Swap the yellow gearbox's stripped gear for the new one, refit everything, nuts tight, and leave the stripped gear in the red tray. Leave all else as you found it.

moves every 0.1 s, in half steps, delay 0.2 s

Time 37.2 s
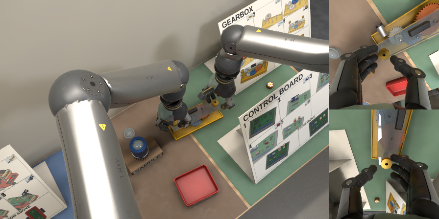C563 R534719372500600500437500578031t500475645i523522647m500523647r477521647e596624339 L494718351500600499599500487026t500523645i523479646m500479647r477478647e457598306

R500500496t500505500i500501500m500498499r500495500 L500500498t500495500m500501500r500506500
Rt500505500i500502500r500495500e494494500 L500500498t500499500m500502500r500502500
R502500498500498500500t500503499i500497499m500496499r500498499 L500502498500498500500t500493497i500502499m500505498r500504498e498512502
R500502500500480500500t500509496i500492498m500492498r500495498 L502504498500480500500t500486494i500506498m500510497r500507497e494524500
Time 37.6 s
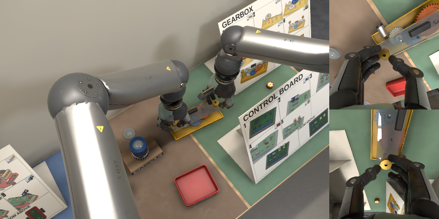C563 R534720371500600500437500578021t500484645i523517647m500523647r477515647e596624339 L494718351500600500599500487018t500519645i523486647m500483647r477486647e456599306

R498504502502456500500r500497498e488490503 L504504498500454500500t500479491i500510496m500513495r500510496
R496502502502424500500t500509495 L508504501500424500500t500481491m500513495
R492500503500398500500t500510495m500492498r500497499 L510502503500398502500t500482492m500515495
R488500501500384500500t500512494i500494498m500490497r500497499 L510502505500382502500i500509496m500517494r500503499
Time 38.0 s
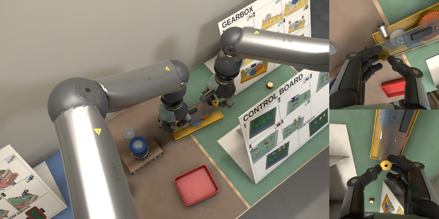C563 R534720372500600500429500571017t500487644i523516646m500521647r477511646e595622340 L494719351500600499600500498016t500516644i523487646m500483647r477490645e455603306

R486500497500382500500t500514494i500493498m500489497r500496499e472472500 L508502507500382500500i500510496
R484500493500382500500t500516492i500492497m500489497r500496498e470470500 L505500508500382500500e502530498
R485500491500384500500t500517492i500492497e474480498 L503500508500384500500e506524500
R485500489500384502500e478484498 L503500508500384500500e506524500
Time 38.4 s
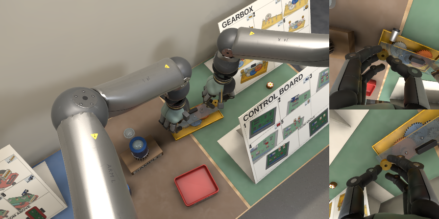C563 R533720373500600500400500492016t500487644i523514646m500520646r477507644e591616340 L496719352500600499566501576014t500513643i523487646m500482647r477497643e453610305

R487500487500384502500e478478498 L503500510500384500500
R489500483502382500500e476470498 L501500508502382500500
R489500481502380500500 L499500508502380500500t500486494i500512496m500518494
R491500481500380500500 L498500506502380498500
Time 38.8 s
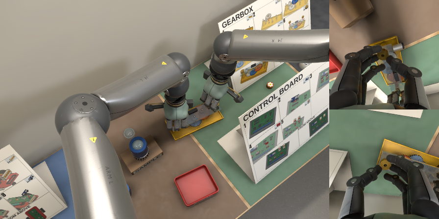C563 R531720373500600500442500418015t500487644i523514646m500519646r477505643e588610340 L495719354499600499484501599014t500513643i523486646m500482647r477497643e454615305

R495502482500382500500 L496500506502382500500
R499500482500384502500 L496502504500384500500
R501500484500386502500e492486497 L494502502500386500500e500516496
R503502486500388500500e490494497 L494500498500386500500
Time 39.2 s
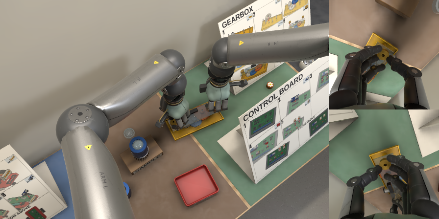C563 R530720370500600501518500402014t500487644i523515646m500518646r477505643e584603340 L494719356500600500419500558013t500514644i523487646m500483647r477498643e452622303

R507500488500386500500i500490496e496494500 L494502496500384500500e496504498
R509500491500388502500e500490500 L494502494500386500500
R510502495500386502500e502494500 L497500492500386502500
R510502497502396500500t500509496i500494498m500495498e504504500 L499502492500396502500t500491496i500505498m500509497e498500500
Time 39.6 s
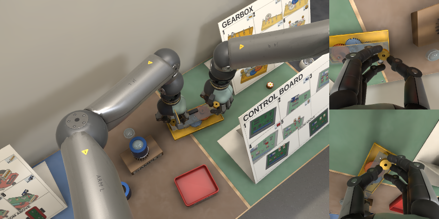C563 R531720368501600500586500449013t500488643i523515646m500519646r477505643e583599339 L492719356500600499403500477013t500514644i523488646m500483647r477498643e450624302

R508500501502418500500t500501500i500499500m500499500e512516503 L500502494500416500500t500499500i500501500m500501500e498492502
R506500502500448502500t500499500i500501500m500501500r500501500e514524503 L502500496500446500500t500501500i500499500m500499500r500499500
R504498502500474502500t500499500 L502498496500474500500i500499500
R500496500500504500500t500499499i500501500r500502500e508520503 L502498500500504500500t500500499i500498500m500499500r500498500
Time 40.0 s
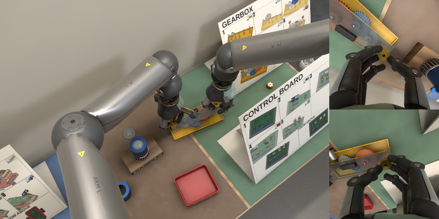C563 R533720367500600500595500531015t500488644i523516646m500520646r477505643e585599340 L491719354500600500454500411015t500515644i523488646m500483647r477498643e449624301

R498492500500536500500i500501500m500501500r500502500e514528503 L504494502500534500500t500500499r500498500
R496494498500564500500t500496500i500505500m500504500r500505501 L506494504502564500500t500503500i500495500m500496500r500495501
R494494498500594500500t500489501i500509501m500509500r500514503 L510494507502594500500t500509500i500490500m500492499r500485503
R492494499500612500500t500487501i500510500m500507500r500515503 L510494507500612500500t500511500m500492499r500483503e525472516
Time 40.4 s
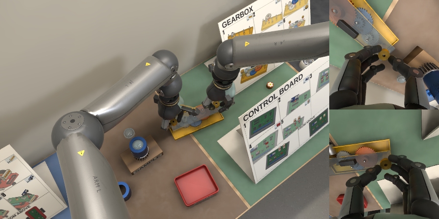C563 R533720368500600500593500536018t500485644i523517646m500521646r477506643e588603340 L491719354500600499458499409019t500518644i523486646m500481647r477496643e449624301

R494500500498618500500t500491501i500505500m500504500r500513503 L512498503500618500500t500510500m500496499r500485502e525470516
R496500502498618500500i500501500m500499500r500508501 L512498499500618500500t500504501m500500499r500491502e521470514
R496500504500618500500i500498500r500504501e494528498 L510500495500618498500t500499500m500501500r500495501e513474511
R495498508500616500500m500497500r500503500 L508498495500618498500m500501500e513474509
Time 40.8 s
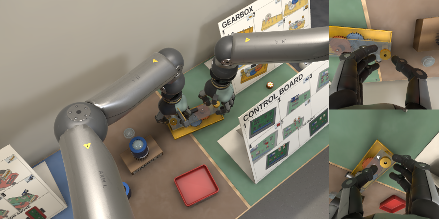C563 R531719368500600500589500455036t500475645i523526646m500529646r477520646e590609341 L493718356500600500405500470035t500527645i523477646m500474647r477481645e452618303

R495496508500618500500m500497500 L507498490502618500500t500498500e513472509
R499498508500618500500r500501500 L507498490502618500500r500499500e514472507
R501498508498618500500 L507496488500618498500e514468507
R506500506498618500500 L503498488500618498500
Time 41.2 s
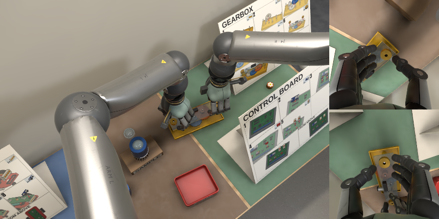C563 R530719370500600500521500402035t500474645i523525646m500526646r477524646e591615340 L495718355500600500417500555034t500527645i523476646m500475646r477476646e454612305

R506498506500618500500 L501498488500618500500
R508498505500618500500 L499498488500618500500
R510498503498618500500 L497498488500618498500
R512500501498616500500e500510498 L493498489502616498500e516466501
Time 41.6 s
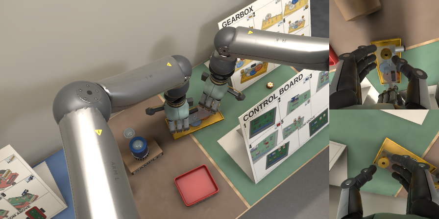C563 R530719372500600500437500423033t500474645i523525646m500525646r477524646e592621339 L496718353500600499491501600033t500526645i523476646m500475646r477476646e456605306

R510500501500616500500e500508500 L493498489502616500500
R508496499500612500500e506514496 L493498491500612500500
R513498493500614500500 L490498495500614498500e518480503
R511498493500606500500t500502500i500498500m500498500r500498500e506510498 L492498497500606498500t500498500i500501500m500502500r500502500e498502500
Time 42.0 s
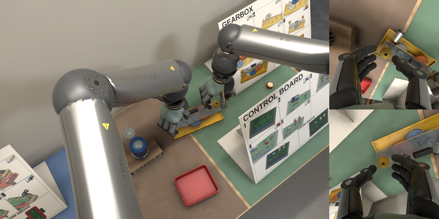C563 R532719373500600500400500499033t500474645i523525646m500525646r477524646e594625339 L495718352500600500571500570033t500526645i523476646m500475646r477476646e459597307

R507500492498586500500t500501500i500499500m500499500r500500501e500490502 L496498498500584500500i500500501m500501500r500501500e484522497
R501498492500562500500t500507498i500497499m500497499r500497499e496478506 L498500498500560500500t500492498i500503499m500503499r500504499e482528499
R500498494500530500500t500501500i500499500m500499500r500499500e494486504 L498500498500530500500t500498500i500501500m500501500r500501500
R500498496500508500500t500504499i500498500m500498500r500498499 Lt500497499i500502500m500501500r500502500
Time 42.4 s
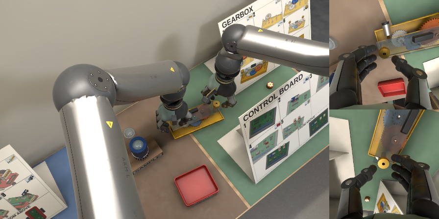C563 R534719372500600500428500569031t500475645i523524646m500524646r477524646e596626339 L494718351500600499600500501031t500525645i523476646m500476646r477477646e459595307

Rt500498501i500501501m500501501r500501501 Lt500491497i500505499m500505499r500505499
Rt500500501 Lt500501501i500501501m500501501r500500501
Rt500498501m500500501 Lt500503501r500499500
R503498492t500501500i500499500m500499500r500499500 L500498502502500500500t500505502i500499501m500499501r500498501e496508500
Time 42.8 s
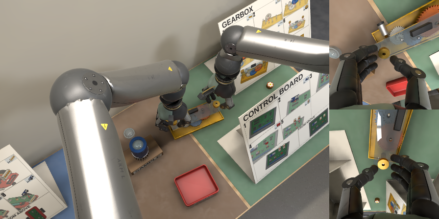C563 R534719371500600500438500578027t500478644i523522646m500522646r477522646e596624339 L493718351500600499599500488025t500521644i523478646m500478646r477479646e458597307

R503500490t500499500e500494502 L500498504e494514502
Rt500501500r500498500
R502498496t500502500i500498500m500497500r500497500 L500500500t500498500i500503500m500503500r500502500
Rt500506500i500495500m500494500r500494500 Lt500494500i500506500m500507500r500506500
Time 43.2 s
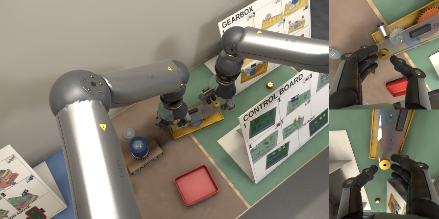C563 R535720371500600500437500578028t500477645i523523647m500523647r477523647e597624339 L493718352500600500599500488027t500522645i523478647m500478647r477478647e457598306

R502500498t500509500i500491500m500490500r500491500e492494501 L500502498t500491500m500510500e496514502
Rt500505500i500493500m500500499r500495500 Lt500495500i500506500m500506500r500505500
Rt500505500i500495500m500502499r500494500 L500500496t500501500i500506500m500500499r500506500
Rt500502499i500499499m500497499r500499499 Lt500498500i500501500m500503499r500501500
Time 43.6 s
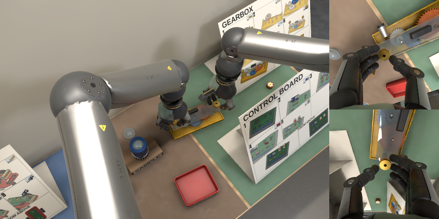C563 R535720370500600500437500578024t500479645i523520647m500521647r477519647e597623340 L493718352500600500599500488021t500520645i523482647m500482647r477481647e457599306

R498500498500494500500t500509496i500496498m500492498r500495498 L502498498500494498500t500489496i500504498m500508497r500504498
R498500500500470500500t500513494i500493497m500489498r500494497e488484501 L504498498500472498500t500483493i500506497m500511497r500506497e492520495
R496498502500442500500t500510496i500495498m500493498r500496498 L506498498500442500500
R492496503500412500500t500511496i500494498m500492498r500497499 L508498501500412500500t500485494i500508497m500513496r500505498
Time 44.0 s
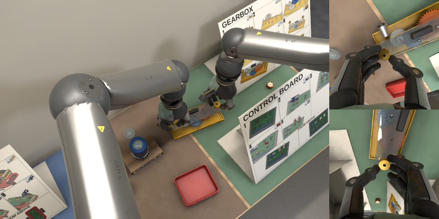C563 R535720370500600500437500578019t500483645i523515647m500519646r477514646e597622340 L493719352500600500599500489018t500519645i523486647m500483647r477486647e456600306

R490498503500392500500t500512495i500493498m500491497r500498500 L510498503500392500500t500485493i500510496m500515495r500504499
R488498501500384502500t500515494m500489497r500497500e470472502 L510498505500384500500t500483493i500511496m500516495
R486498497500384502500t500517493i500492497m500488496r500497499 L510498507500384500500t500483492i500512495m500517494r500503499
R488498493502384500500t500519491i500491496m500488496r500496498 L505498508500384500500t500483492e504526498
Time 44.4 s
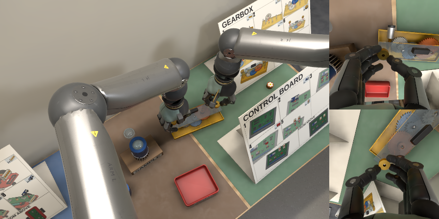C563 R534720372500600500407500536015t500484644i523514646m500517647r477509644e593617340 L495719352500600500592500539014t500514644i523485647m500482647r477492644e454607305

R489498491502386500500 L503496508500386500500i500513495e506522500
R489496489500384500500 L503496510500384500500e506526498
R491498487500382502500t500518492e480480499 L501498510500384500500
R491498487502380502500e482480501 L497496508500382500500
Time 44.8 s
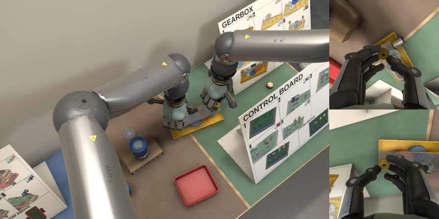C563 R532720372500600500418500443014t500485644i523513646m500516646r477505643e589611340 L496719354500600500518500598012t500513644i523485646m500483647r477495643e453613305

R493498485502382502500e480474499 L496496506502382500500
R497498484502382500500e478470496 L494496504502382500500
R499498484502382500500e482474497 L492496501500384500500
R503498486500384500500e490488497 L492498499500384500500e500518496
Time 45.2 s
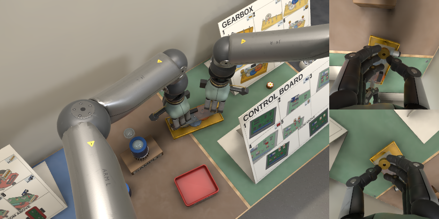C563 R530720370500600500493500400013t500486644i523514646m500516646r477504643e586604340 L495719357500600500435500576010t500513644i523485646m500486647r477495643e453619304

R505498488500386500500e498498500 L492498497500386500500e498502498
R507498490500388502500t500516492i500488496m500488495e500496500 L494496496500388500500m500512495e498504498
R509498493502386502500e500492500 L492496493500386500500
R511498493502386500500e492488497 L495498492500386500500
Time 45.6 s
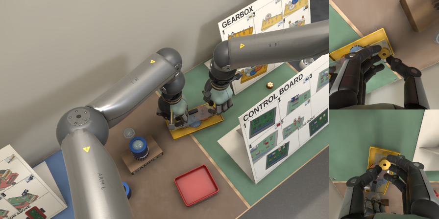C563 R531720367500600500572500430012t500486644i523515646m500517646r477504643e584600340 L493718357500600500400500500009t500513644i523485646m500487647r477495643e451623302

R510498495502390500500e496494498 L497500490500390500500e498508498
R506498498500406500500t500514494m500486495e508510503 L499498492500408498500e498482504
R504498500500428502500e514522505 L502496494500428498500e501472508
R502498498500458502500 L504498496500456500500
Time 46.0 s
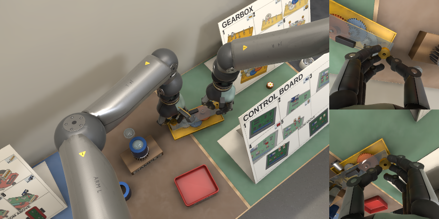C563 R533720367500600500600500498012t500487643i523515646m500517646r477504643e584597339 L491718356500600500427500432009t500513644i523485646m500487647r477495643e449625301

R500498498 Le510494507
R498498496500498500500
hold
Rt500512495i500489497r500501501 L504496498t500485493i500511496m500511496
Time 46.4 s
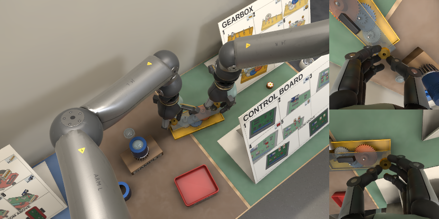C563 R534720367500600500591500542013t500487643i523516646m500518647r477504643e587599340 L491718355500600500464500407009t500513644i523486646m500487647r477495643e449621301

R498494496500498502500t500510496i500491497m500486495r500502501e502510500 L504494498500498498500t500488495i500509497m500509497r500498501
R498488496500492502500t500508497m500487496r500503501e508510503 L504488498500492498500t500490496m500508497r500497501e502486504
R498478496500492502500t500507497i500489496m500488496r500503501e510504503 L504476498500492498500t500491496e503474508
R498466498500492500500t500506497i500490496m500489496e510500501 L504464498500494500500t500492497i500510496m500508497r500497501e502470504
